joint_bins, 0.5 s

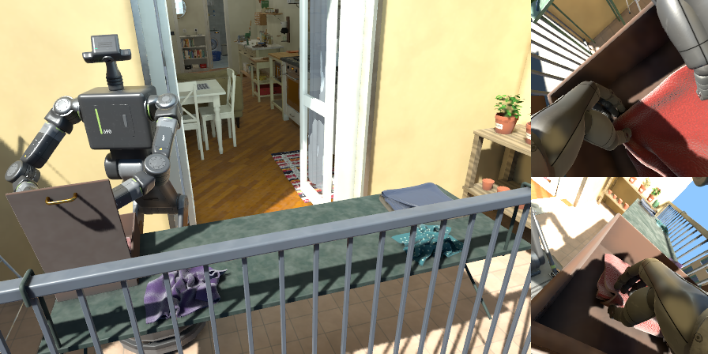R joints 44 28 -66 80 97 -66 -78, 378 -31 798, -7 16 -98, -35 92 18, 29, tips 15 25 124, 21 69 125, 4 69 125, -12 69 122, -28 71 109. L joints 60 6 -71 48 67 -65 -32, 534 25 796, -13 31 -94, -34 88 34, 29, tips 15 -25 124, 21 -69 125, 4 -69 125, -13 -69 121, -27 -71 109. Torso joints 358. Base. Camera 1549 758 1623, -90 -8 -42, -7 100 -4

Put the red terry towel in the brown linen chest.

131 130 127 135 126 127 135 76 128 128 128 128 128 128 128 128 128 128 128 128 128 128 128 129 131 129 135 128 126 131 78 128 128 128 128 128 128 128 128 128 128 128 128 128 128 128 128 128 128 128
